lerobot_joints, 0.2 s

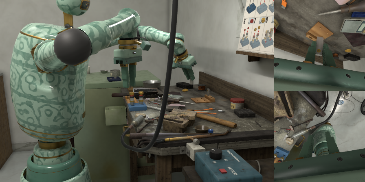R joints 120 64 -83 131 -116 126 55, 386 -259 197, 0 -1 -100, -51 -86 0, 32. L joints 120 17 -111 76 -131 97 -113, 676 159 141, 40 30 -86, -60 80 0, 17. Torso joints 217. Base. Camera 431 -1193 376, -2 98 -22, 100 1 -2
{"right_j1.pos": 119.7, "right_j2.pos": 64.5, "right_j3.pos": -83.3, "right_j4.pos": 131.4, "right_j5.pos": -115.8, "right_j6.pos": 126.4, "right_j7.pos": 55.2, "right_grip.pos": 29, "left_j1.pos": 119.8, "left_j2.pos": 17.4, "left_j3.pos": -111.0, "left_j4.pos": 76.0, "left_j5.pos": -131.0, "left_j6.pos": 96.8, "left_j7.pos": -112.7, "left_grip.pos": 16, "t1.pos": 216.7, "forward.pos": 0.0, "left.pos": 0.0, "turn_left.pos": 0.0}

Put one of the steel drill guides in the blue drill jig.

{"right_j1.pos": 119.7, "right_j2.pos": 64.5, "right_j3.pos": -83.3, "right_j4.pos": 131.4, "right_j5.pos": -115.8, "right_j6.pos": 126.4, "right_j7.pos": 55.2, "right_grip.pos": 29, "left_j1.pos": 122.2, "left_j2.pos": 14.4, "left_j3.pos": -112.4, "left_j4.pos": 82.0, "left_j5.pos": -131.1, "left_j6.pos": 107.4, "left_j7.pos": -98.9, "left_grip.pos": 8, "t1.pos": 216.7, "forward.pos": 0.0, "left.pos": 0.0, "turn_left.pos": 0.0}
